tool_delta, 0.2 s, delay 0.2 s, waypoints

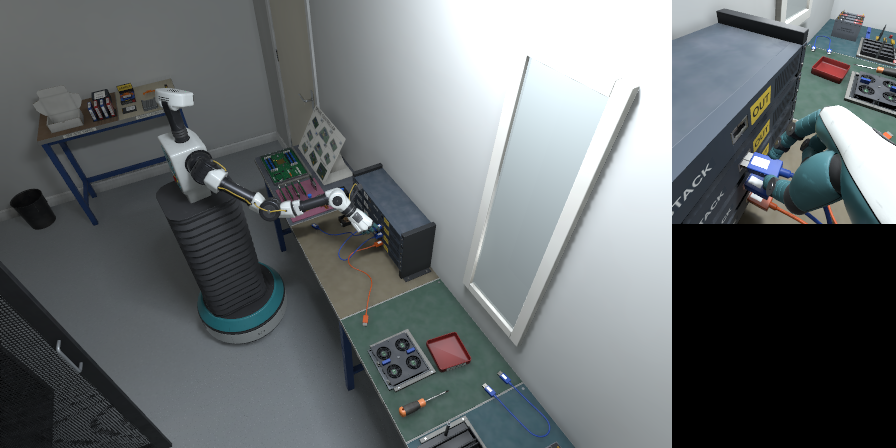R 82 1376 1353, 46 85 24, 52 -4 -86, 7, tips 20 30 124, 26 60 125, 7 45 63, -10 43 56, -22 42 51. Base. Camera 1564, -5 70 71, 100 6 0

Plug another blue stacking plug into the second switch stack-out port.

R504496501499501500493t501529488i496472485m500500500r500500500l500500500 B500500500
